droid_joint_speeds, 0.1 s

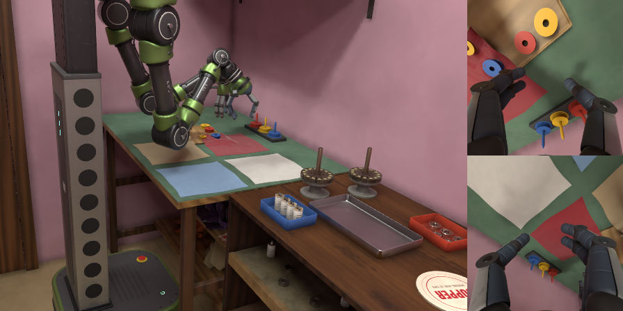R joints -25 7 132 -40 -102 -135, 485 -115 983, 20 2 -98, -77 62 -15, 49, tips 0 -34 145, 12 33 146, -12 33 146. L joints -6 15 106 -28 -91 -141, 580 224 896, 1 0 -100, 75 66 1, 61, tips 0 40 146, 12 -39 147, -12 -39 147. Torso joints 586. Base. Camera -405 -1582 1445, 47 81 -35, 87 -48 6

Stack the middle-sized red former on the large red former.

[0.00, 0.00, 0.00, 0.00, 0.00, 0.00, 0.61, 0.000, 0.000, 0.000, 0.000, 0.000, 0.000, 0.000, 0.000, 0.000, 0.00, -0.29, 0.29, -0.05, -0.04, 0.08, 0.51, 0.000, 0.000, 0.000, 0.000, 0.000, 0.000, 0.000, 0.000, 0.000, 0.000, 0.000, 0.000, 0.00]
